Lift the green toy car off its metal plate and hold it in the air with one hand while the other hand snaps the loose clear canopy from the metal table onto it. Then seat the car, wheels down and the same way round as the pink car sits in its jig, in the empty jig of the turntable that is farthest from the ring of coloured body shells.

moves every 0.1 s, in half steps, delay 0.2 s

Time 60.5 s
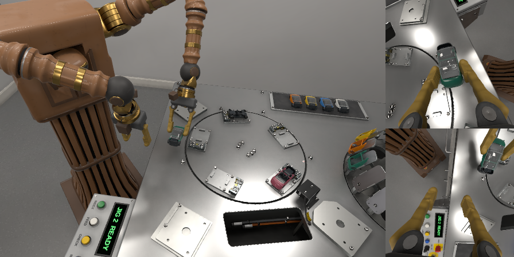C544 R464643385505598518596500472054e387563379 L496659410482575436404500527041e499558495

L587504565493498501500e511524501
L557502544496498500500e511522492
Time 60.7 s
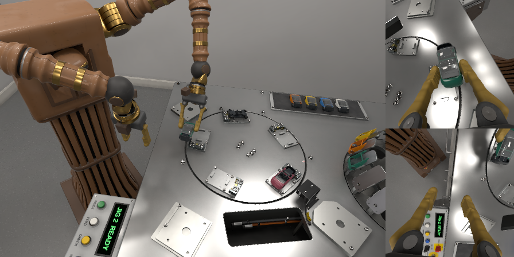C544 R464643385505598518596500472054e387562379 L506660417482572433404500526041e500559501

L529500527e508520482
Le506514472
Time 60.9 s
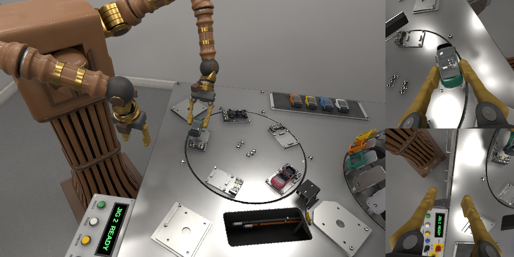C544 R464643385505598518596501472054e387562379 L513661422482571432403500526041e500560503

hold
hold
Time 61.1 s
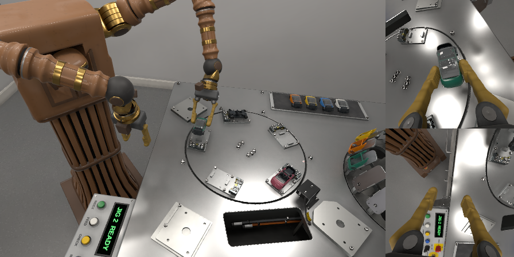C544 R464643385505598518596501472054e387562379 L515661424482570431403500526041e500561505

hold
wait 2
L501496503
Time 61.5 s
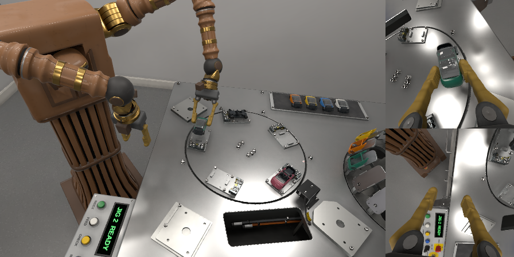C544 R464643385505598518596501472054e387563379 L516661424482570431403500526041e500561506

L501494503
hold
hold
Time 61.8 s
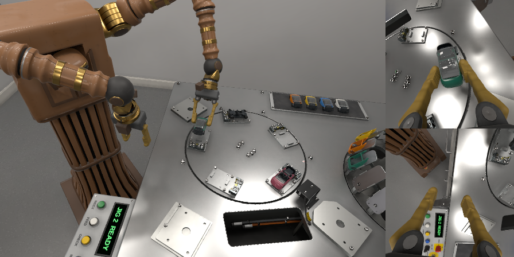C544 R464643385505598518596501472054e387563379 L516661424482570431403500526041e500561506

hold
hold
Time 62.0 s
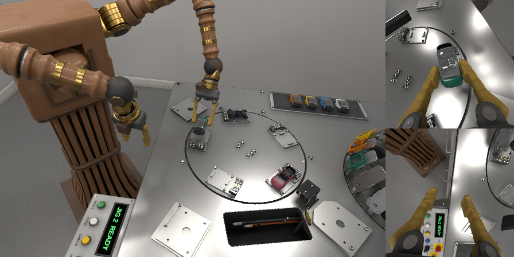C544 R464643385505598518596501472054e387563379 L516660423482570431403500526041e500561505

L498506504
L498516504
L499534502
L498544499
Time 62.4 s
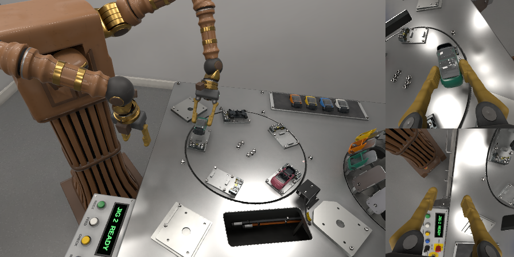C544 R464643385505598518596501472054e387563379 L516661423482570431403500526041e500561505

L498546499
L497540501
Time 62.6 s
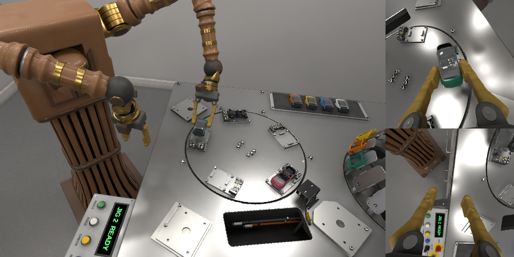C544 R464643385505598518596501472054e387563379 L516663423482570431403500526041e501563505

L498528504
L496518503
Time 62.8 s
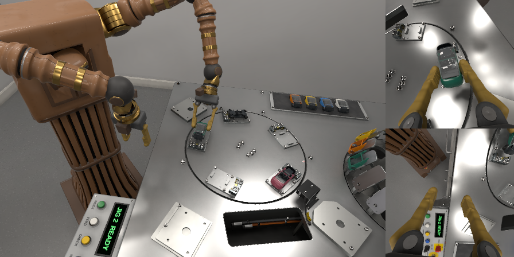C544 R464643385505598518596501472054e387563379 L516667423482570431403500526041e503566504

hold
hold
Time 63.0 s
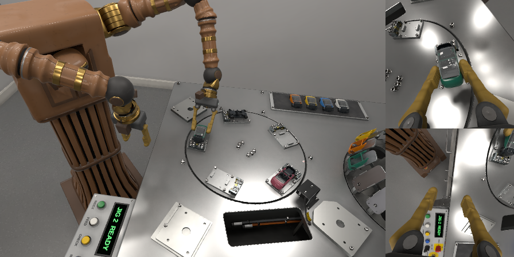C544 R464643385505598518596501472054e387563379 L516670422482570431403500526041e504569504

hold
hold
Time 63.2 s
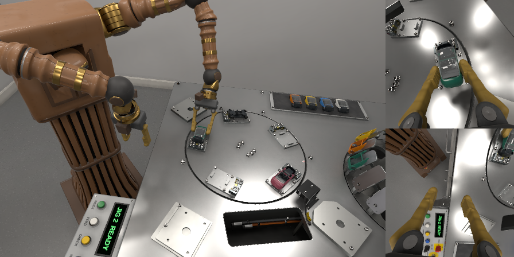C544 R464643385505598518596501472054e387563379 L515671422482570431403500526041e504570504

hold
L500498504500500500517
hold
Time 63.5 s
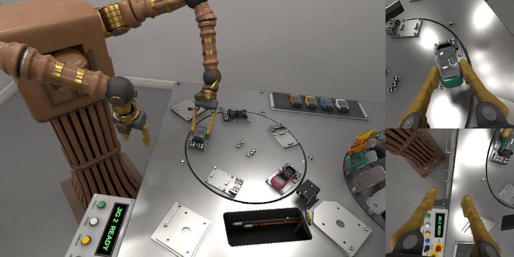C544 R464643385505598518596501472054e387563379 L515671422482570431403500526041e504570504

hold
hold
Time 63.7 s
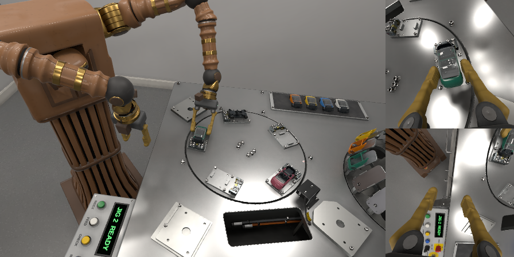C544 R464643385505598518596501472054e387563379 L515671422482570431403500526055e504570504

L497492505
L499486506
L500470509
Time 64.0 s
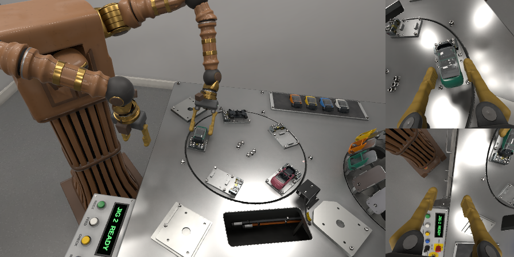C544 R464643385505598518596501472054e387563379 L516671422482570431403500526058e504570503

L502452514
L502434523
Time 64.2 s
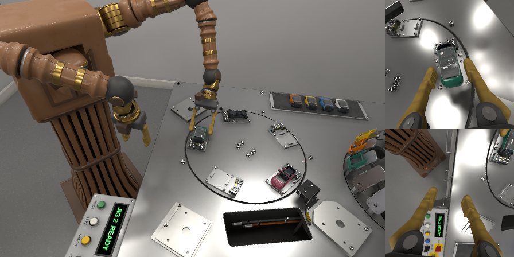C544 R464643385505598518596501472054e387563379 L515671422482570431403500526058e504570504

L506420534e476444489
L509422537e476446491
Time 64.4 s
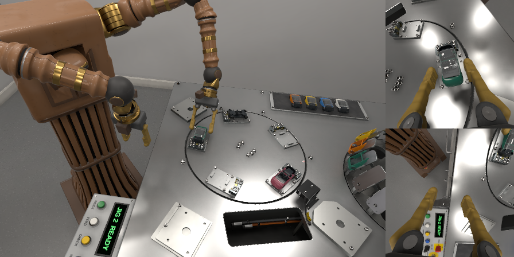C544 R464643385505598518596501472054e387563379 L516668423482570431403500526058e503567504

L508436535e480458486
L505456527e489476477
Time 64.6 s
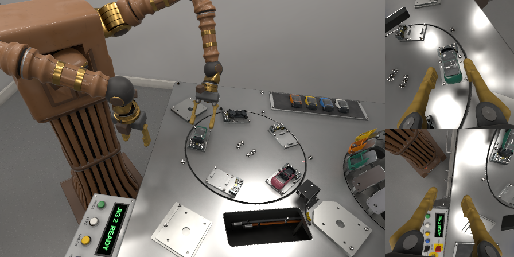C544 R464643385505598518596501472054e387563379 L516662425482570431403500526058e501562506

Le498492472
hold
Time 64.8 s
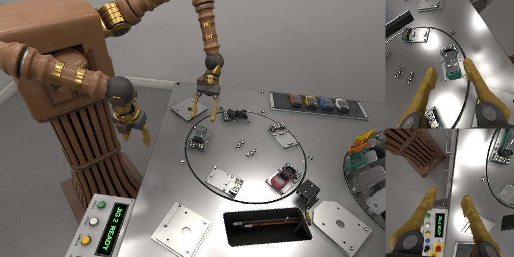C544 R464643385505598518596501472054e387563379 L517656428482570431403501526058e498557508

hold
hold
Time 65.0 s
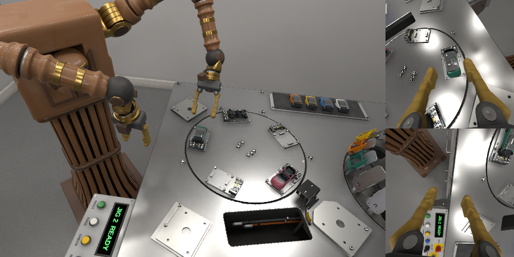C544 R464643385505598518596501472054e387563379 L517654429482570431403500526058e497555508

hold
hold
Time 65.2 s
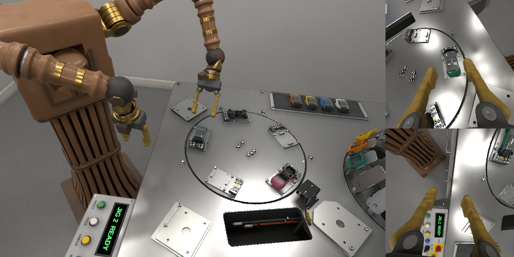C544 R464643385505598518596501472054e387563379 L517654429482570431403500526058e497555508

hold
hold
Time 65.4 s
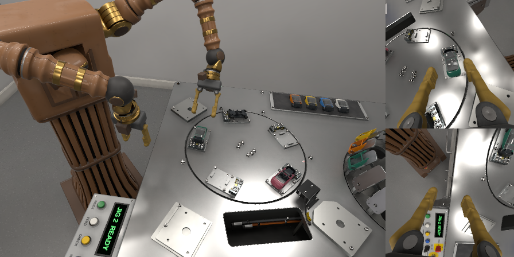C544 R464643385505598518596501472054e387563379 L517654429482570431403500526058e497555508

hold
hold
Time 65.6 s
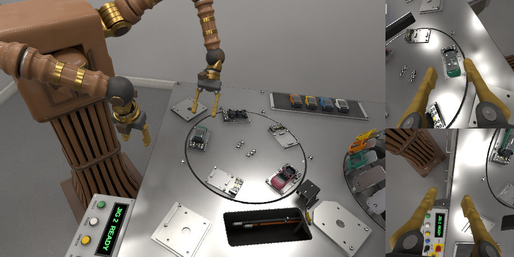C544 R464643385505598518596501472054e387562379 L517654429482570431403500526058e497555508

hold
hold
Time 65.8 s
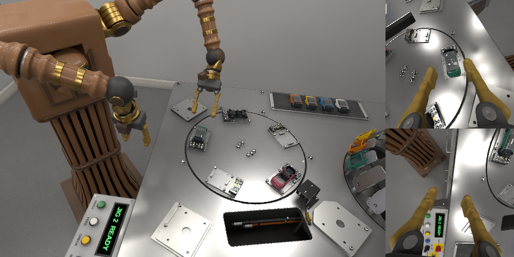C544 R464643385505598518596501472054e387562379 L517654429482570431403500526058e497555508

done
